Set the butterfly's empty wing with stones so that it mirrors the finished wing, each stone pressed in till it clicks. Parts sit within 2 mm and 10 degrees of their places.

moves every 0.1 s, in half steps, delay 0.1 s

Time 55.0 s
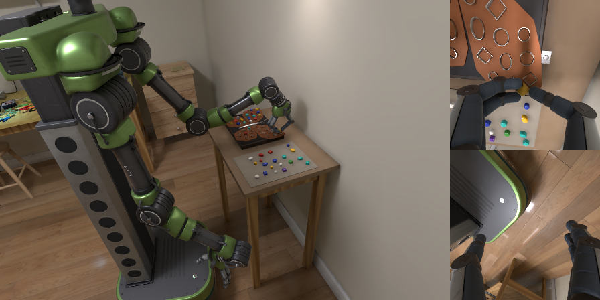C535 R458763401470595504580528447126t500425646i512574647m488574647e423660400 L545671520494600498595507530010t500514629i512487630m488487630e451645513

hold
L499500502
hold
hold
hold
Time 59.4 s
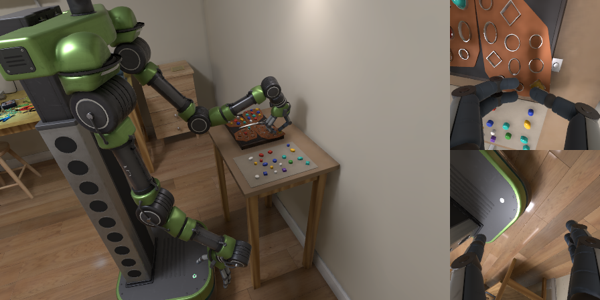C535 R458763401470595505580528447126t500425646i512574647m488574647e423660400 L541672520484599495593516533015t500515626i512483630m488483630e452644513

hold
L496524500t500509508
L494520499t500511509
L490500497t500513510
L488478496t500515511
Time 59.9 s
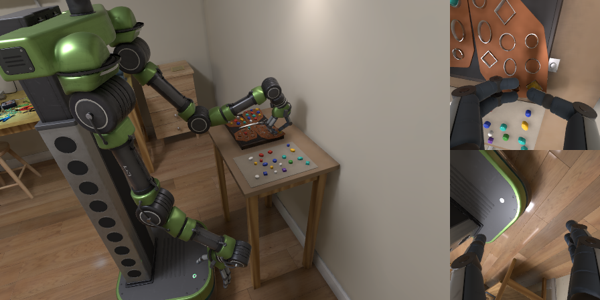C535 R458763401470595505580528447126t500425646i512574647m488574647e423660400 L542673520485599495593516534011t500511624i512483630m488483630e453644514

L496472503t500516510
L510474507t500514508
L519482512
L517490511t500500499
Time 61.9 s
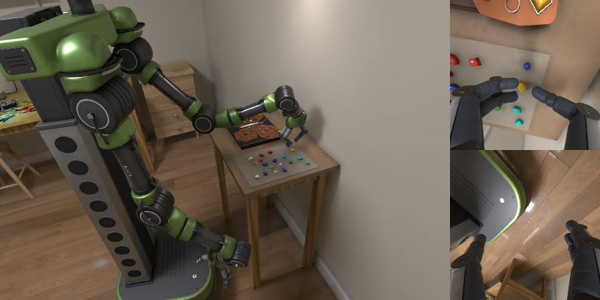C535 R458763401470595504580528447126t500425646i512574647m488574647e423660400 L556674491492600497591509540018t500518629i512483630m488483630e462636500

L540512392503492490500
L537504402503492490500
L532502417503494490500
L524502436502496492500
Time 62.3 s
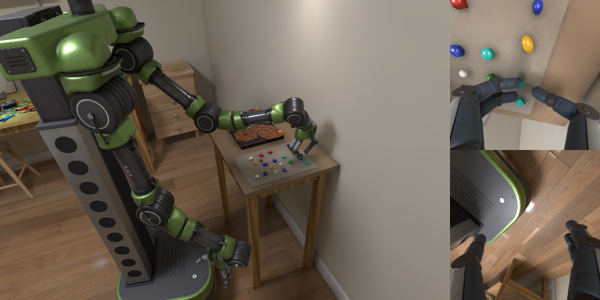C535 R458763401470595505580528447126t500425646i512574647m488574647e423660400 L563676474497600499590503544018t500518629i512483630m488483630e466629491

L516502456503496495500
L509500471
L503500486502498496500
hold
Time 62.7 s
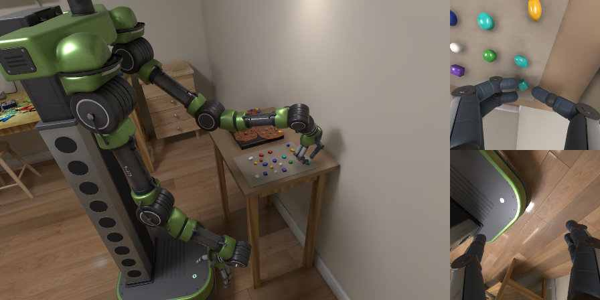C535 R458763401470595505580528447126t500425646i512574647m488574647e423660400 L566676468499600500589501546018t500518629i512483630m488483630e468626488

hold
hold
hold
hold
L499498502
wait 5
L497506501
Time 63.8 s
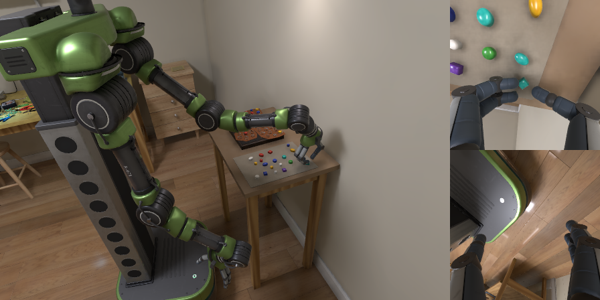C535 R458763401470595505580528447126t500425646i512574647m488574647e423660400 L566676467500600500589500546018t500518629i512483630m488483630e468626487

L496516503
L496522503
L498524504
L499520502
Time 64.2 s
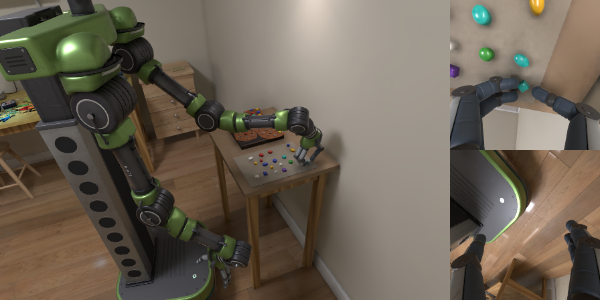C535 R458763401470595505580528447126t500425646i512574647m488574647e423660400 L566679468500600500589500546018t500518629i512483630m488483630e468626488

L499514502
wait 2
L497504501
Lt500497501i500504500m500504500
L496504500t500496501i500505500m500505500
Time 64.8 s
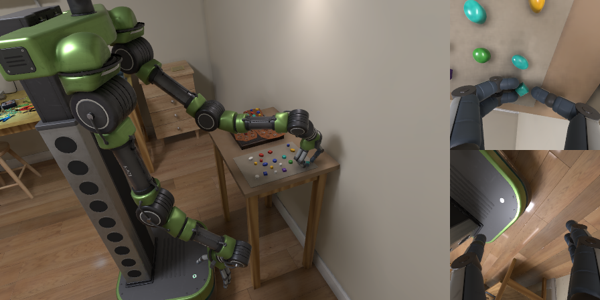C535 R458763401470595505580528447126t500425646i512574647m488574647e423660400 L566681468501600500589499546017t500517628i512483630m488483630e468626488

Li500505500
L494504499499500502500t500500501i500501500m500501500
Lt500499499i500501499m500501499
hold
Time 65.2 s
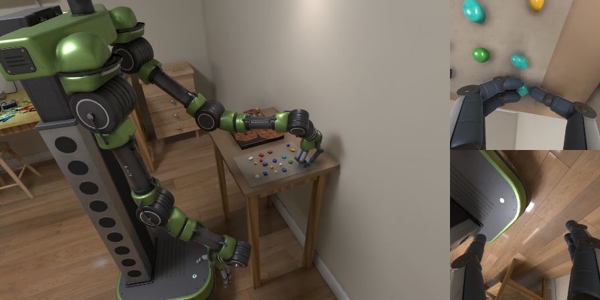C535 R458763401470595505580528447126t500425646i512574647m488574647e423660400 L566681468501600500589499546011t500515629i512487631m488487631e468626488

Lt500498499
Lt500498500i500501500m500501500
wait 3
L497502501
L497500501
hold
L496494500
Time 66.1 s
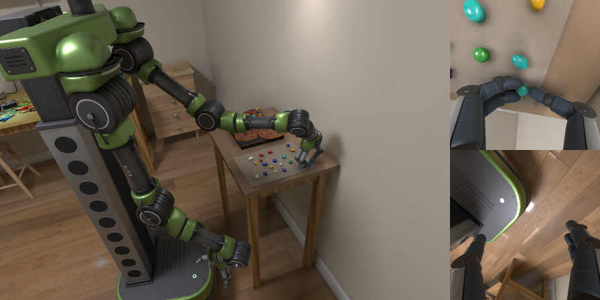C535 R458763401470595505580528447126t500425646i512574647m488574647e423660400 L566681468500600500589500546010t500514628i512487630m488487630e468626488

L496488500
L497480501
L495476504
L487472516
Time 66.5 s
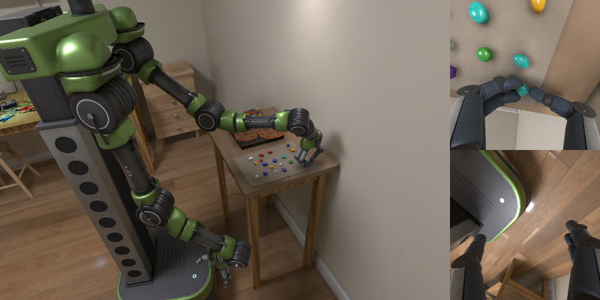C535 R458763401470595505580528447126t500425646i512574647m488574647e423660400 L566679467500600500589500546010t500514629i512487631m488487630e468626488

L477474531499502502500
L463480550
L451486569498504504500
L438488585498504504500
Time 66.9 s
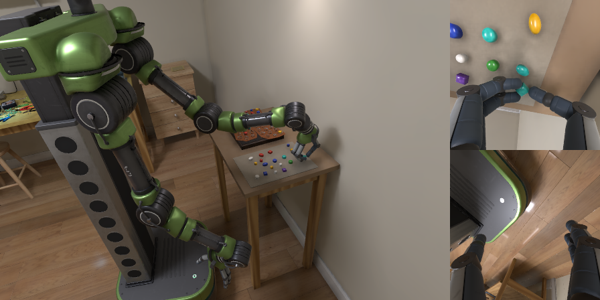C535 R458763401470595505580528447126t500425646i512574647m488574647e423660400 L561676474499600500589501545010t500514629i512487631m488487630e464632492

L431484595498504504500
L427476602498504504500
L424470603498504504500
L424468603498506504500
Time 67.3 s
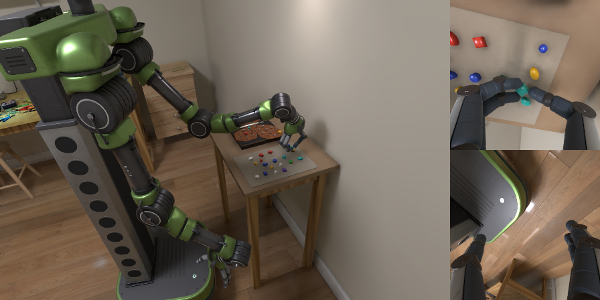C535 R458763401470595505580528447126t500425646i512574647m488574647e423660400 L551673488498600498590503543010t500514629i512487631m488487630e456640498

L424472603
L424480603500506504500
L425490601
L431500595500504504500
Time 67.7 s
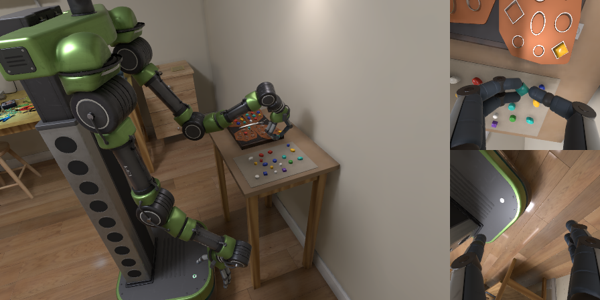C535 R458763401470595505580528447126t500425646i512574647m488574647e423660400 L537669507496600498592505540009t500514629i512487630m488487630e445648508

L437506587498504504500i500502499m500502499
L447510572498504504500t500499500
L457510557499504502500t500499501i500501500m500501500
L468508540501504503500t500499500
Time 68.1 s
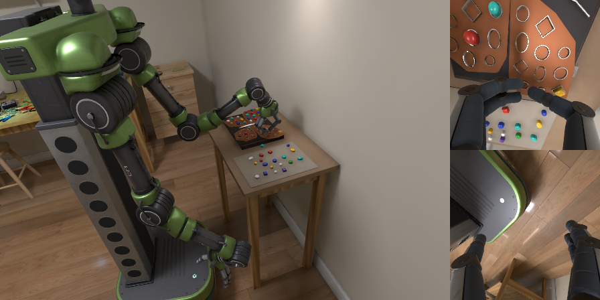C535 R458763401470595505580528447126t500425646i512574647m488574647e423660400 L529670519494600497592506538007t500512628i512489630m488489630e439651512

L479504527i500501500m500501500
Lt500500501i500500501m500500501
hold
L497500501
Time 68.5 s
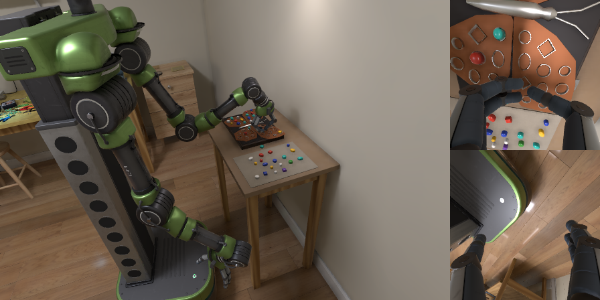C535 R458763401470595504580528447126t500425646i512574647m488574647e423660400 L526671524493600497593507537006t500512630i512489631m488489631e436653514

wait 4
L497490489501502498500t500506500i500494500m500494500
L493482474501506498500
L490482454502510496500
L488490440501512494500m500498500
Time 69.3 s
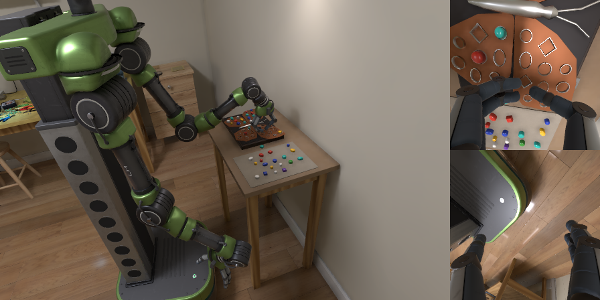C535 R458763401470595504580528447126t500425646i512574647m488574647e423660400 L525670522494600498593506536014t500516630i512485631m488485631e436653513

L487500430501514494500
L486506427501514494500
L488508435501514494500
L489506447501512494500
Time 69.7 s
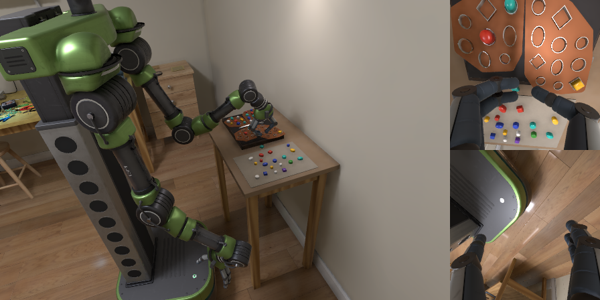C535 R458763401470595504580528447126t500425646i512574647m488574647e423660400 L524669512497600499596503529018t500518630i512483631m488483631e433654510

L492504464500510496500
L494502477
L498502487501504498500
hold
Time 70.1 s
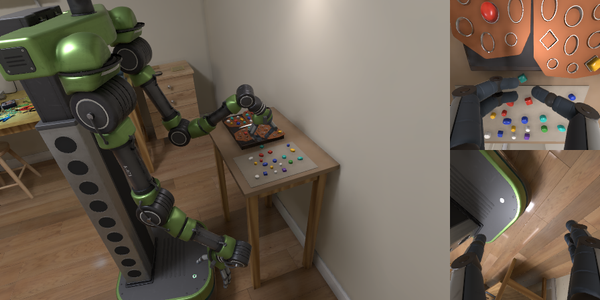C535 R458763401470595505580528447126t500425646i512574647m488574647e423660400 L522670504500600500597500523018t500518630i512483631m488483631e430655508

hold
hold
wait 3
L497498501498492499500t500502500i500499500m500499500
L497500501498486499500
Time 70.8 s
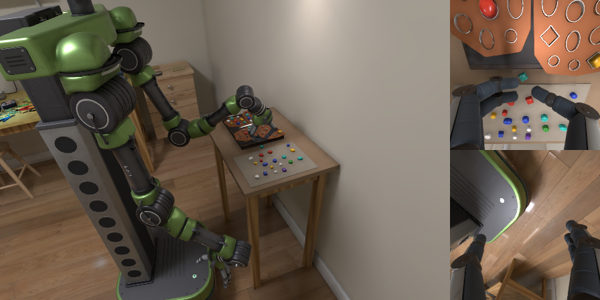C535 R458763401470595505580528447126t500425646i512574647m488574647e423660400 L522671504500600500598500522018t500518630i512483631m488483631e429655508

L496508500498480499500m500499500
L496518500500480500500
L497524501500486500500
L497526501500492500500
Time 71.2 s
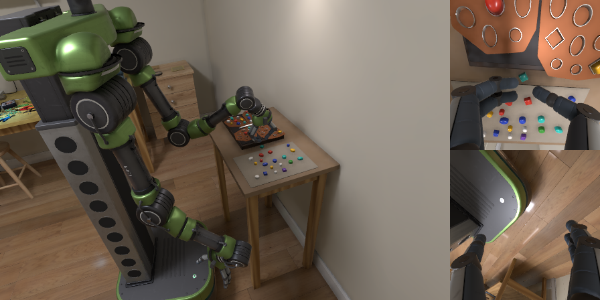C535 R458763401470595504580528447126t500425646i512574647m488574647e423660400 L522672504500600499595500531021t500520630i512482631m488482631e429656508

L497522501
L497514501
hold
L499502502
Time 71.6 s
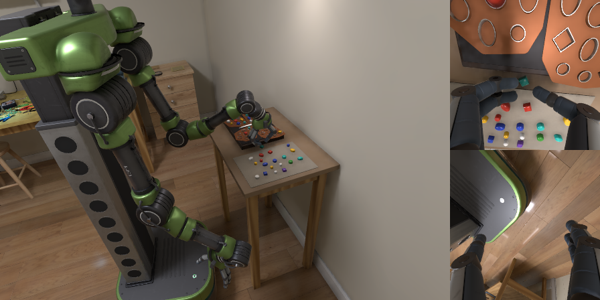C535 R458763401470595505580528447126t500425646i512574647m488574647e423660400 L522676504500600499594500534021t500520630i512482631m488482631e427656508

hold
hold
hold
L498508499502500501500
L498518499
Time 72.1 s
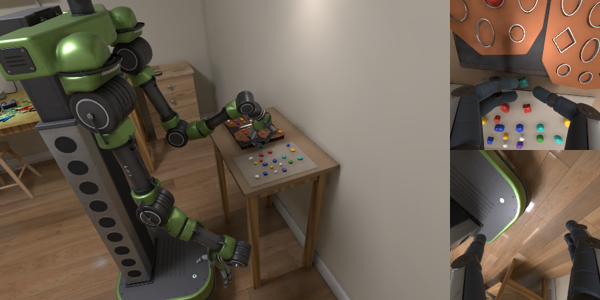C535 R458763401470595505580528447126t500425646i512574647m488574647e423660400 L522676504500600499594500534021t500520630i512482631m488482631e427656508

L498526499
L497526501
L497522501
L497518501
